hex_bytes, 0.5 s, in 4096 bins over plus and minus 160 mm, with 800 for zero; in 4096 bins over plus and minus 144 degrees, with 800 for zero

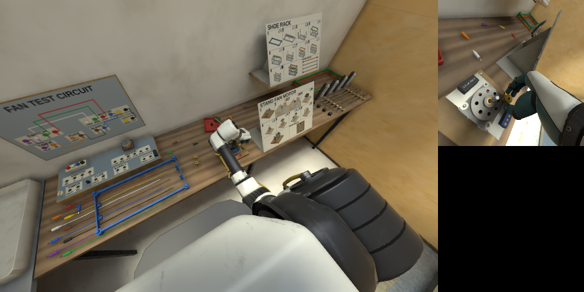R 110 657 484, 0 100 -1, 76 1 65, 20, tips 15 30 124, 24 64 125, 6 65 125, -10 42 56, -22 42 51. Base. Head -29 55. Camera 1553, 0 82 57, 100 0 0

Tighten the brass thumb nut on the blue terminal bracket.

7EF8078088037FC4B4C2E8017E380280081D80880080D8018037EF8547FD7F383B800800800800800
